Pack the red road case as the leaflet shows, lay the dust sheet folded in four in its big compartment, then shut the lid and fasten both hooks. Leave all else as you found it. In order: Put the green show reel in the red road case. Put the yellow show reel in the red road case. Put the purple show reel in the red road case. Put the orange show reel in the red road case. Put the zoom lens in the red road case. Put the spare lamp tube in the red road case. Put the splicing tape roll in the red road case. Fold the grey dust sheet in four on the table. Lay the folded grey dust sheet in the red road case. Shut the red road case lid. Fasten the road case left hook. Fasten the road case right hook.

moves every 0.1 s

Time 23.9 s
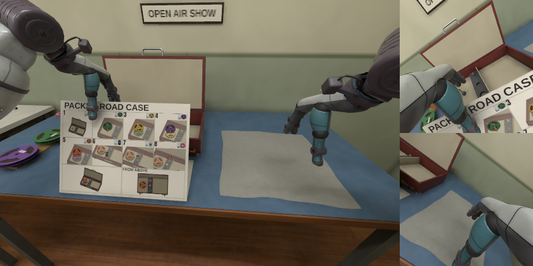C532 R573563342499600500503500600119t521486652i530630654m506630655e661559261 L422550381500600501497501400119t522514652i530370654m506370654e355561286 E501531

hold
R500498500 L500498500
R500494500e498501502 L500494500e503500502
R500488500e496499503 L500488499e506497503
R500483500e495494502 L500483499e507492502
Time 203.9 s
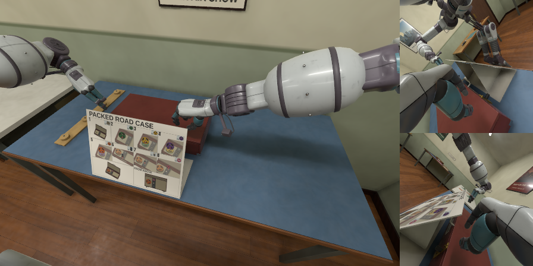C548 R486612365467591527410462520015t521533653i523583655m509554593e617518303 L390613401527596506426516566014t521466653i523418655m509446593e356543312 E515548

hold
hold
hold
hold
hold
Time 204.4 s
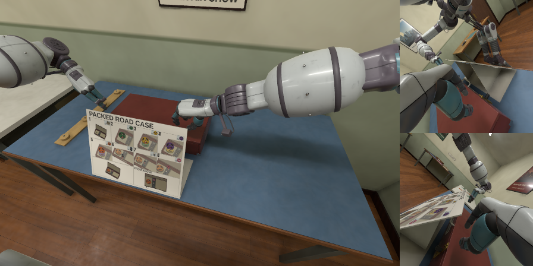C548 R486612365467591527410462520015t521533653i523583655m509554593e617518303 L390613401527596506426516566014t521466653i523418655m509446593e356543312 E515548

done
